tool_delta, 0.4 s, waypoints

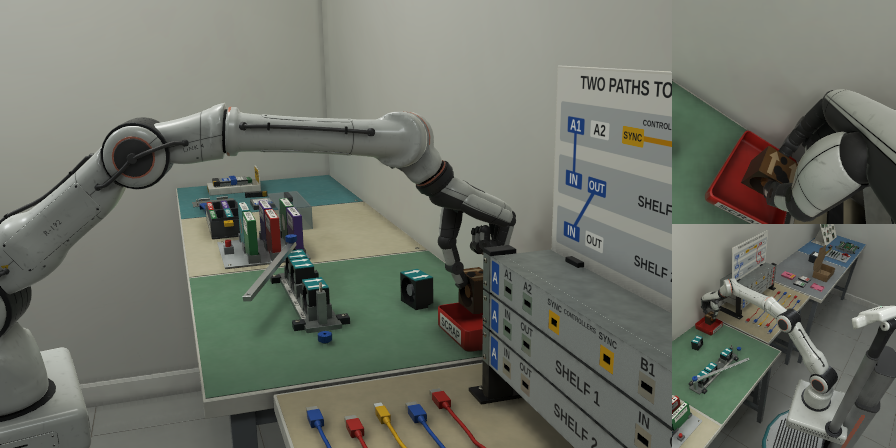R 230 416 1194, 3 100 2, 97 -3 25, 20, tips 22 38 176, 23 92 178, 9 65 89, -14 60 79, -31 59 72. Base. Camera 530, -1 25 97, 100 4 0

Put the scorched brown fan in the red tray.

R498503503499499500485t503524493i503476493m500500500r500500500l501500501 B500500500
